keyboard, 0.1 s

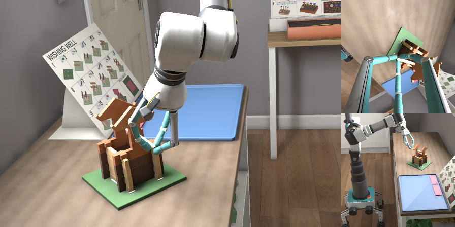R -80 448 904, -25 89 38, -50 -46 74, 9, tips 0 -11 199, 10 5 199, -10 5 199. Base. Camera 1383, -4 38 92, 100 10 0

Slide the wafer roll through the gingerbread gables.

> a2 w4 x9
